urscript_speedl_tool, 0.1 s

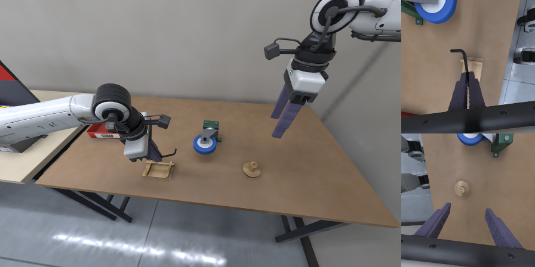R 233 282 313, 0 100 -1, 31 1 95, 80. L -153 410 277, 8 98 17, 16 16 -97, 5. Base. Head 0 46. Camera 520, 0 72 69, 100 0 0

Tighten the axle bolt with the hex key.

speedl(in_tool([0.000, 0.000, 0.000, 0.00, 0.00, 0.00]), a=5) # right
rq_move(96) # right
speedl(in_tool([-0.102, 0.041, 0.115, 0.80, -0.20, 0.64]), a=5) # left
rq_move(255) # left
set_base([0.000, 0.000, 0.00])
set_head([0.00, 0.00])
